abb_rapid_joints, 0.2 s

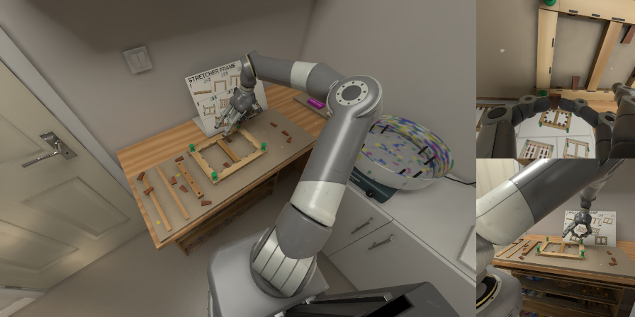R joints 58 53 72 87 -68 83 -117, 667 -117 102, 10 15 -98, -34 93 10, 12, tips 0 -20 158, 30 108 169, 0 15 160, -30 108 170. Torso joints 707. Camera 11 130 690, 59 -22 -78, -35 -94 0
MoveAbsJ [58.0,53.1,71.7,86.6,-68.2,82.7,-117.3], vmax, fine, tool0;
g_MoveTo 11.6;
Set_thumb [0.0,-19.9,158.4];
Set_index [30.3,107.8,169.2];
Set_middle [0.0,15.0,160.4];
Set_ring [-30.3,108.0,169.6];
Set_torso [706.9];

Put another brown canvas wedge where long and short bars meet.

MoveAbsJ [55.9,51.0,72.3,90.9,-66.9,82.3,-111.2], vmax, fine, tool0;
g_MoveTo 0.0;
Set_thumb [0.0,-16.7,156.4];
Set_index [30.3,108.3,169.2];
Set_middle [0.0,10.4,158.3];
Set_ring [-30.3,108.0,169.7];
